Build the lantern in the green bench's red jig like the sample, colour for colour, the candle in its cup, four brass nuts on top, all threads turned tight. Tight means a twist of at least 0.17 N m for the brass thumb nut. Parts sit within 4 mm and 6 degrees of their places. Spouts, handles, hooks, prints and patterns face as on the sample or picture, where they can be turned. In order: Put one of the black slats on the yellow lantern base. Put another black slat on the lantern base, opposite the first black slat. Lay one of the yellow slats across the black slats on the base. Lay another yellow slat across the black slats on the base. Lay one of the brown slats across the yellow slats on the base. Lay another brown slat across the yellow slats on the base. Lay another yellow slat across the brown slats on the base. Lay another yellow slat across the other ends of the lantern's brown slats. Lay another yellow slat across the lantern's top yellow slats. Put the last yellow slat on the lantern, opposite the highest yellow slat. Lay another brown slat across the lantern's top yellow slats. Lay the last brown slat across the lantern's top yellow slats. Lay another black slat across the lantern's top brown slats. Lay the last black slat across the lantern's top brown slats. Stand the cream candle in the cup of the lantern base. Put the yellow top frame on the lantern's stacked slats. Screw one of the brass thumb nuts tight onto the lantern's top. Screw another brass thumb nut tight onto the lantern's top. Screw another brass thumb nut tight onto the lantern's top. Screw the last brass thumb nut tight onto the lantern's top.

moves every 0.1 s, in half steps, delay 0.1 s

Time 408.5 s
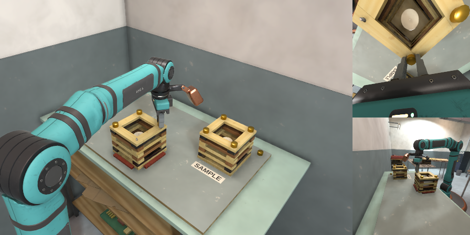C535 R489663466500600500485500599023

R501496496500624500500
R501496496500624500500
R501496496500626500500
R501496496500626500500
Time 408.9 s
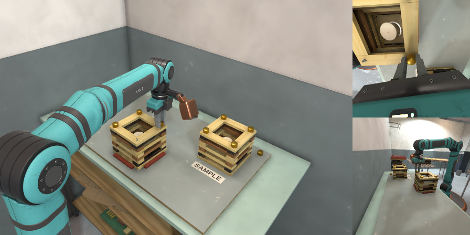C535 R489663466500600500560500580023

R501496496500620500500
R501496496499592502500
R501496496499560502510
R501496496500528500500
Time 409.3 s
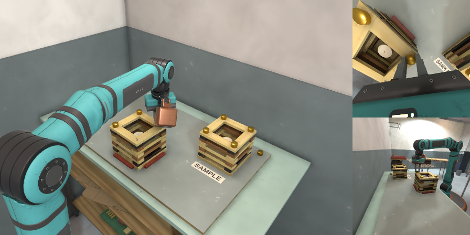C535 R490663466500600500597500524023

hold
hold
R499498497499494502500
R499498497499468502500
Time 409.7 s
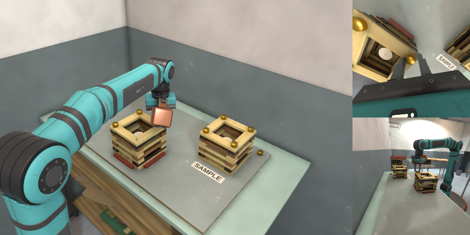C535 R490663466500600500599500516033

R499498497500436500500
R499496497500406500500
R499496497500390500500
R501498498500382500500
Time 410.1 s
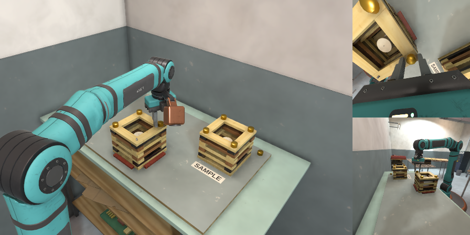C535 R490663466500600499578501563033

R501498498502380501500
R499498497502380501500
R499496497502380501500
R499498497501380498500
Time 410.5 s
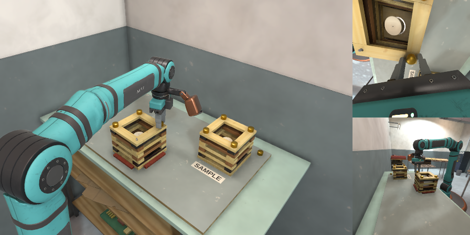C535 R490663466499600499522501598033

R501498498501380498500
R499498497502380501500
R499496496502380501500
R499496496502380501500
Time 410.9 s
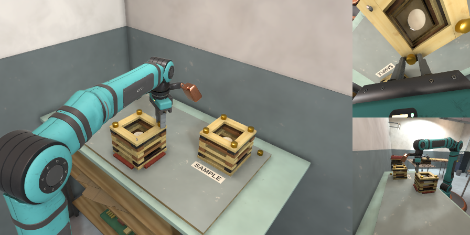C535 R490663466500600500448500585033

R501496496500380500500
R501498498500380500500
R501498498500380500500
R499498497502380501500
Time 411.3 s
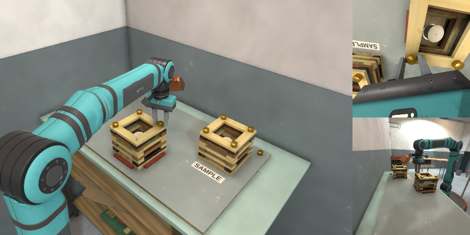C535 R490663466500600500403501525033

R499498497502380501500
R499498497499380502500
R501498498499380502500
R501498498499380502500
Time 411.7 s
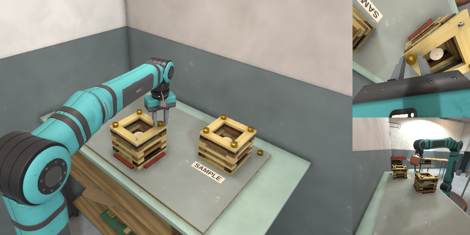C535 R489663466500600500413500451033

R501496498500382500500
R499496497500390500500
R499496497500406500500
R499498497499440502500
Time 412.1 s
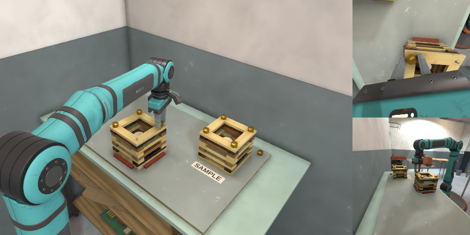C535 R490663466500600500468500405033

R501498498499472502500
hold
R501498498500500500467
hold
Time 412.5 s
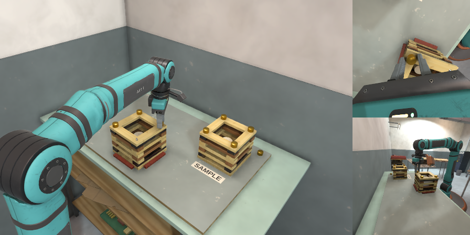C535 R490663466499600500487500401033

hold
hold
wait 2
R499498497500534500500
R499498497500568500500
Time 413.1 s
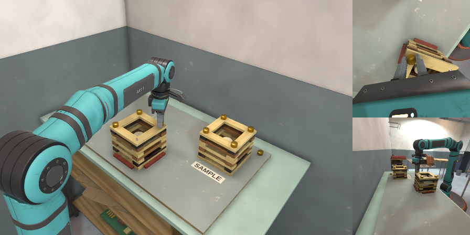C535 R490663466500600500485500401023

R499498497501600498500
R499498497501614498500
R499498497501624498500
R499496497501626498500
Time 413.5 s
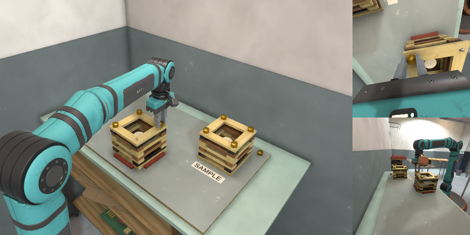C535 R490663466500600500430500429023

R499496497501626498500
R501496498500624500500
R501496498500626500500
R501496498498626499500
